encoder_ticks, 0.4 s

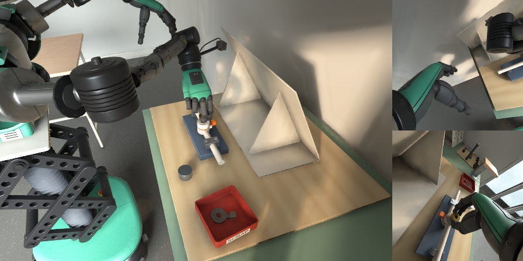R joints 109 44 -104 91 76 -116 143, 522 -299 100, -1 -1 -100, -20 -98 1, 18, tips 15 30 125, 24 62 125, 6 63 125, -10 43 56, -22 42 51. L joints 114 18 -79 98 71 -97 77, 495 -41 261, 0 0 -100, -100 0 0, 96, tips 15 12 123, 21 -106 124, 4 -106 125, -13 -107 122, -28 -104 102. Torso joints 222. Camera 268 -786 533, 31 67 -67, 89 -46 -5
3293,2549,869,3082,2917,734,3675,18,15,30,125,24,62,125,6,63,125,-10,43,56,-22,42,51,3350,2258,1151,3167,2852,947,2922,96,15,12,123,21,-106,124,4,-106,125,-13,-107,122,-28,-104,102,222

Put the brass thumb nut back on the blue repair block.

3304,2542,854,3085,2924,753,3662,4,15,30,124,24,61,125,6,62,125,-10,43,56,-22,42,50,3349,2259,1150,3167,2852,948,2921,96,15,12,123,21,-106,124,4,-106,125,-13,-107,122,-28,-104,102,223
